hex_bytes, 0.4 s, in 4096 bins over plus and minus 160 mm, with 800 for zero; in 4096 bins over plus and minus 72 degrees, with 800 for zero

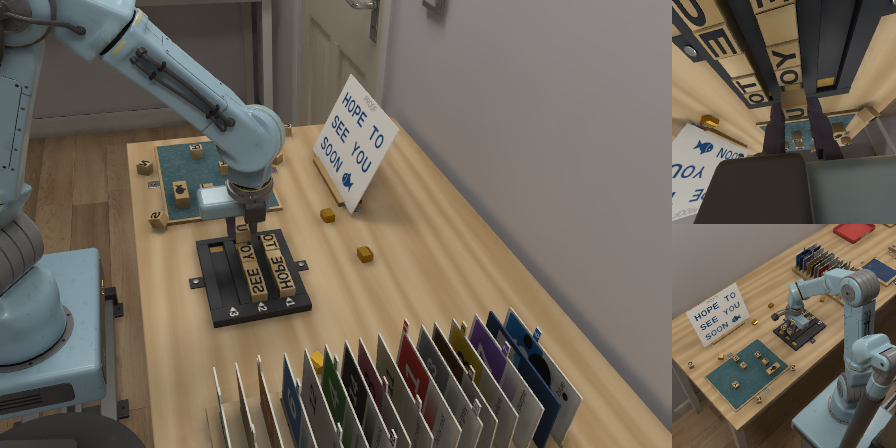R -113 585 808, -8 97 25, -95 1 -31, 23. Camera 632, 3 58 82, 100 -5 0

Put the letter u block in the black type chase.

83A7FE87580280E802C28
